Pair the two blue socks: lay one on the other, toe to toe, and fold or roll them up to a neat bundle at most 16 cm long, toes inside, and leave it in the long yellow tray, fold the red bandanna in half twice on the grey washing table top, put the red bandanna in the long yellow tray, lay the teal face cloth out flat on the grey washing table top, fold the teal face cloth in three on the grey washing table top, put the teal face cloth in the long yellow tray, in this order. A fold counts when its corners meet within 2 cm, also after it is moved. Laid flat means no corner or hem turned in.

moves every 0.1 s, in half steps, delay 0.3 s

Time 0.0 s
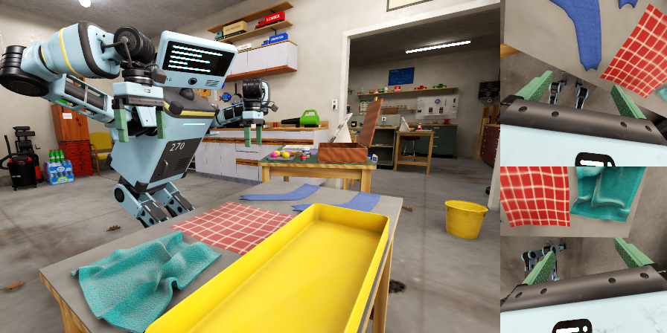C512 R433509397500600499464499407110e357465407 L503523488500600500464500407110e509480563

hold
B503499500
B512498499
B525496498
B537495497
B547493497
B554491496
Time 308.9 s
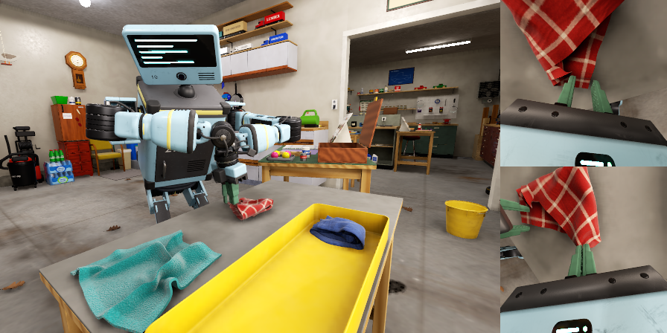C512 R486561426512598517570504429001e404498409 L480574463502600502405502467030e541508506

hold
hold
hold
hold
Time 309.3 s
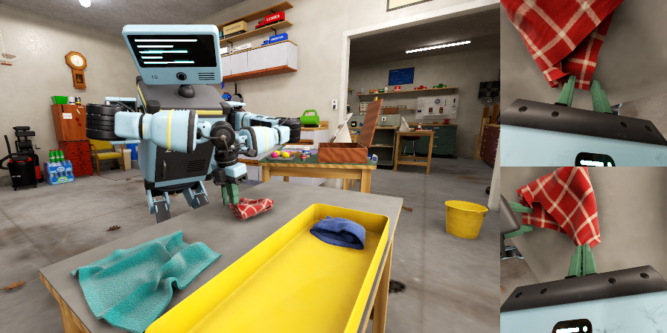C512 R486561426512598517570504429001e404498409 L479576463502600501406502466030e540509506

L502504500500500500492
L504504503
L506504503500500502485
L506504503
L508504503500500500492
L510504503500500500493
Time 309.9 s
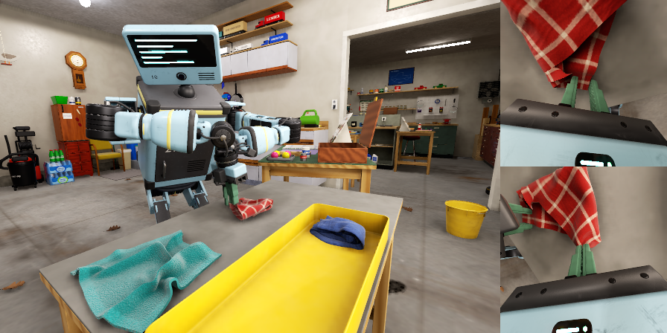C512 R486561426512598517570504429001e404498409 L480576463503600501406503466017e540509506

L508504503502500500495
L509504505
L509504505
hold
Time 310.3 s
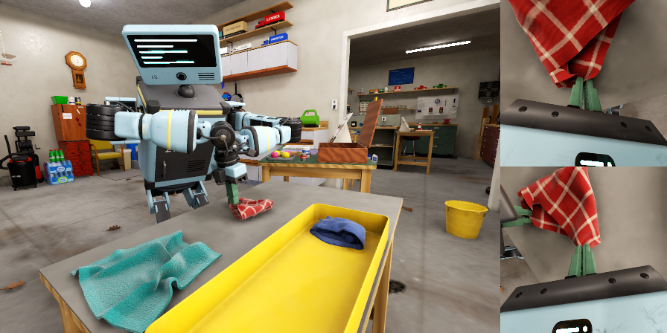C512 R486561426512598517570504429001e404498409 L481576463502600501406502466006e542509507

L504506503500500500500
hold
hold
hold
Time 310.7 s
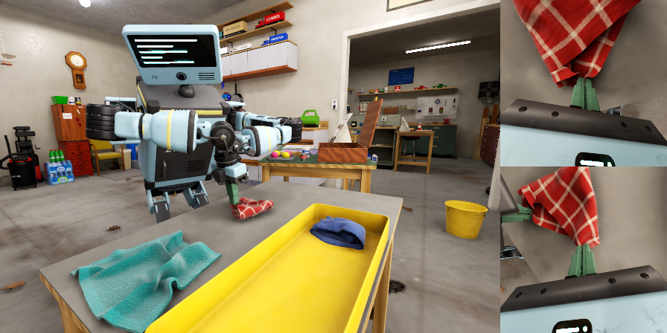C512 R486561426512598517570504429001e404498409 L482576464502600501406502466002e542509508

R499496496500498500500 L506496501500504500500
R493488493498496500500 L510484501498510502500
R488478488494494499500 L514466500494518501500
R484472486492490497500 L516452498492524501500
R483466479492490497500 L523442497492530501500
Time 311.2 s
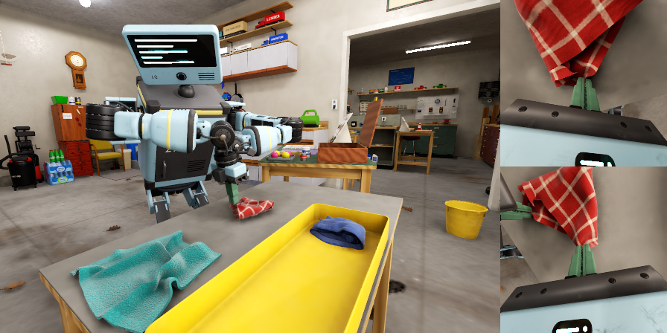C512 R486561425511598517571504429001e404498409 L483575464502600501405502468002e543509509

R481460477492492497500 L529438496492532499500
R485454476493492495500e477470493 L533432493493534495500
R487452474493492495500e478468495 L536430491493536493500e515450524
R490448472493494495500e476468497 L538430491493538493500
